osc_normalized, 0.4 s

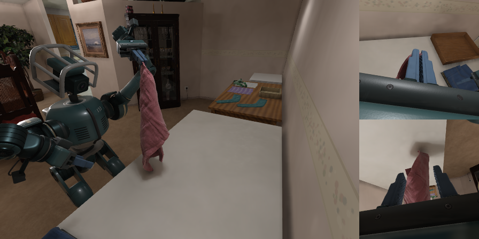R 402 -216 1055, 5 62 -78, -100 5 -3, 50. L 460 71 1344, 83 -37 -43, -40 -92 1, 3. Base. Camera 894 -419 1422, -44 77 -46, 87 49 -2

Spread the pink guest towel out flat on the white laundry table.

[0.008, 0.105, 0.052, 0.114, -0.041, -0.118, 0.09, 0.083, -0.025, 0.014, 0.007, -0.004, 0.144, 1.00, 0.000, 0.000, 0.000]
